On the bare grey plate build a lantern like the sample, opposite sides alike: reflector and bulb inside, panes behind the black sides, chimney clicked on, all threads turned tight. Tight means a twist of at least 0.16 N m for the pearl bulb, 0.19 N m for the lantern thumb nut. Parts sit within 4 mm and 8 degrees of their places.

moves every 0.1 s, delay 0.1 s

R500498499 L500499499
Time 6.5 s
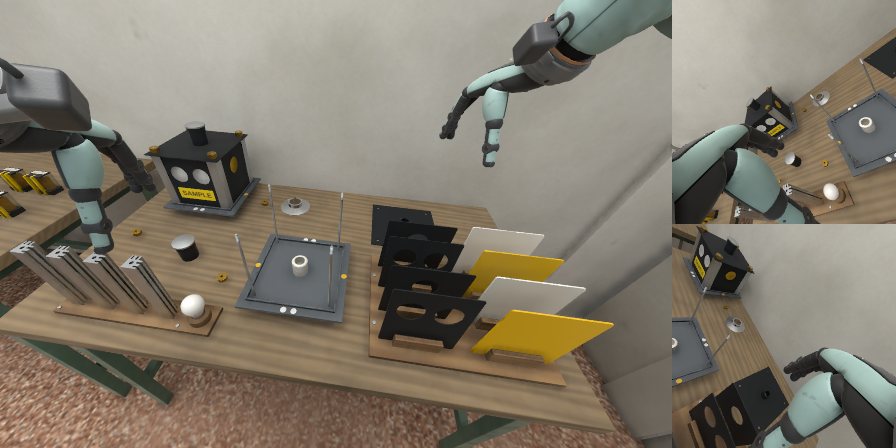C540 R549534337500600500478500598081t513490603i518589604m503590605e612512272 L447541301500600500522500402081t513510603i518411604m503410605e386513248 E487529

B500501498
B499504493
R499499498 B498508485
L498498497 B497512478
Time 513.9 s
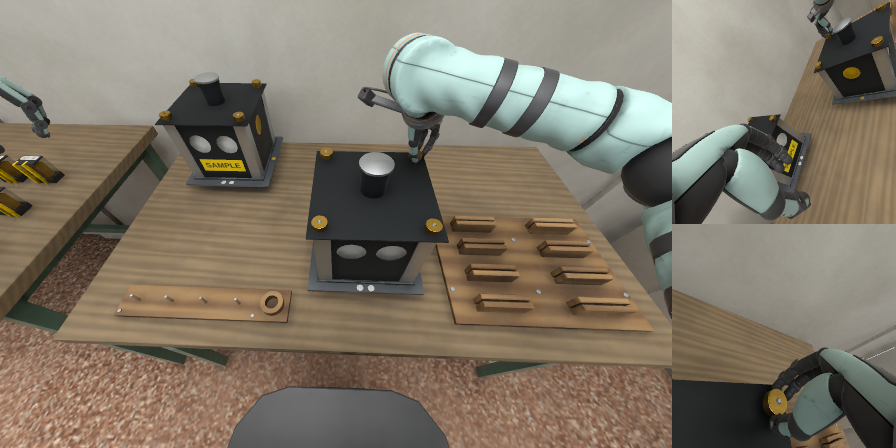C553 R540577352500600500569500573020t504524603i520557605m503557604e588541296 L397546320500600500440500420034t513484604i518437605m503437605e371518232 E502542

R502500499500459500500t507494501i498503500m500502501
R502499498500458501500t505505501i499496500m500498501
R502498498500457500500i499495500m500496500
R501498499501460500500t501507500i500494500m500495500e512525489
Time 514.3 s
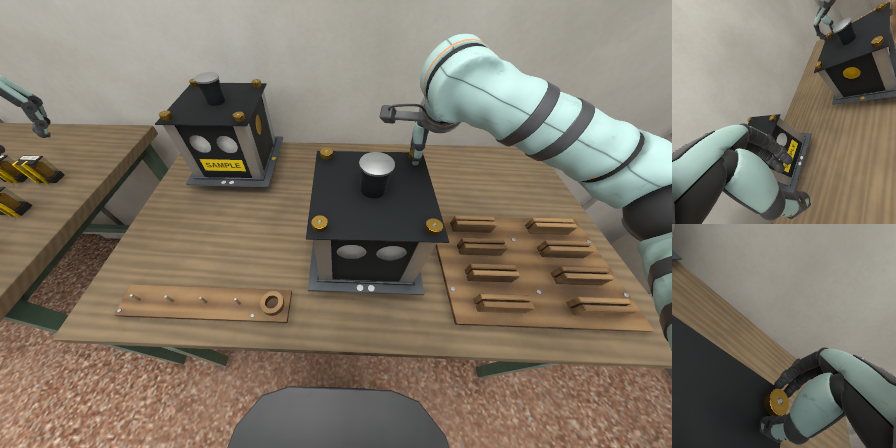C553 R540577352500600499519501598030t511518605i518560605m503561605e597554291 L397546320500600500440500420034t513484604i518437605m503437605e371518232 E502542

R501499499501475500500t501506500i500494500m500495500
Rt500501499i500499499m500495500
R501499499i500500499m500495500
R501499499500500500500m500495500
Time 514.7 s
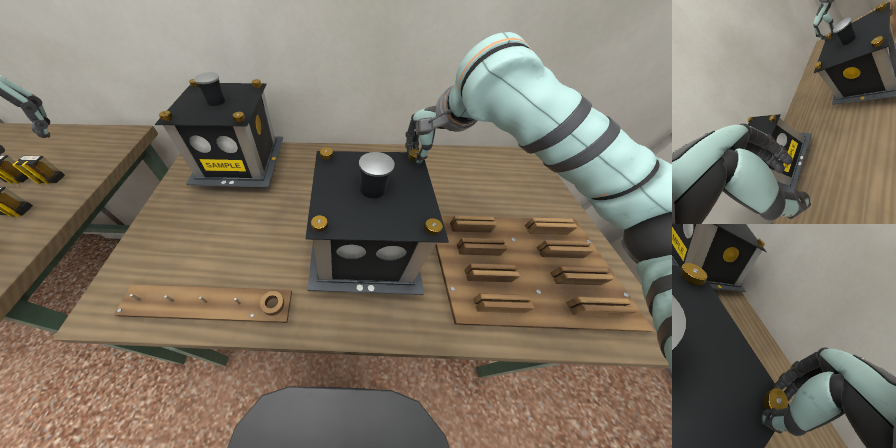C553 R540577352500600500481500598020t513523605i518555606m503555605e601560288 L397546320500600500440500420034t513484604i518437605m503437605e371518233 E502542

Rm500499500
R501498499500501500500t501511498i499494499m500498499
R501498499500508500500t502519494i499489497m500496498
R501499499500515500500t501516496i499491498m500496498
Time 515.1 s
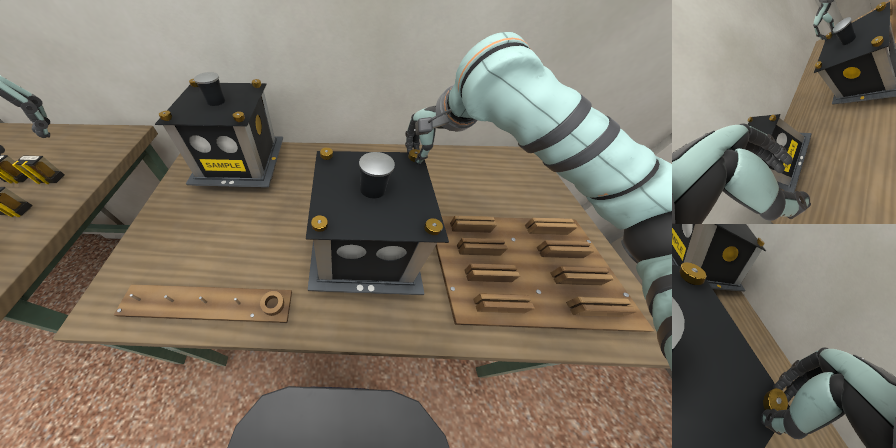C553 R540577352500600500481500598019t513523604i518555605m503553605e601560288 L397546320500600500440500420034t513484604i518437605m503437605e371518232 E502542

R500499499500522500500t501517494i499490497m500496498
R500499499500527500500t502518494i499489496m500496498
R501498499500528500500t504519494i499488496m501495498
R501498499500526500500t506518494
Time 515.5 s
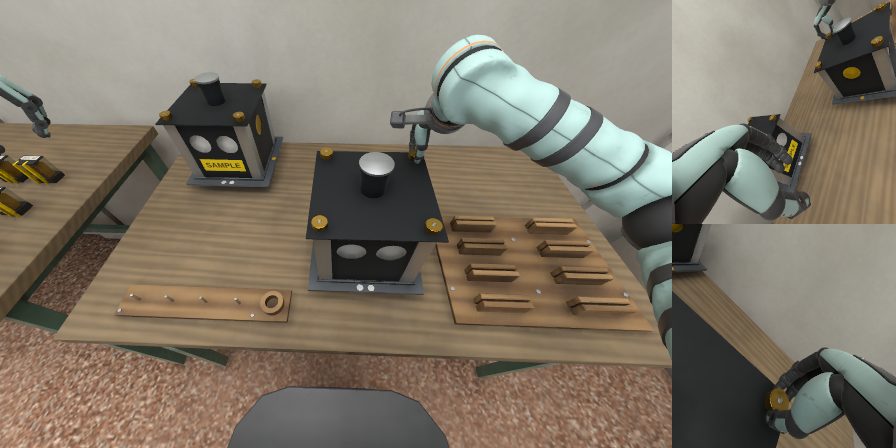C553 R540577352500600500517500598015t509525604i518554605m503553605e598556291 L397546320500600500440500420034t513484604i518437605m503437605e371518233 E502542

R501498499500524500500t508521493i499488496m500494498
R501498499500522500500t510523491i499487495m500492497
R502498499500520500500t512526490i499485495
R502498498500519500500m500491496
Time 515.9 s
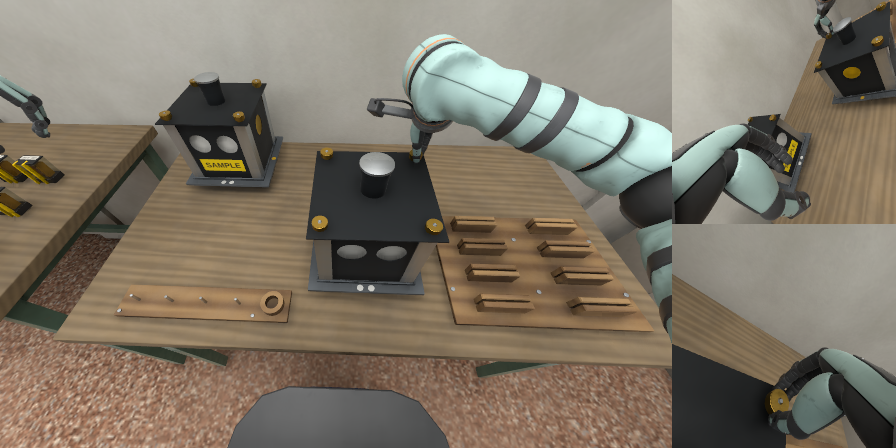C553 R540577352500600500547500588014t506526603i518553604m503553605e593548294 L397546320500600500440500420034t513484604i518437605m503437605e372518232 E502542

R501498498500518500500t514525490
R501498499500516500500t515525490
R501498499500510500500
Rt518525490i499484494m501494498
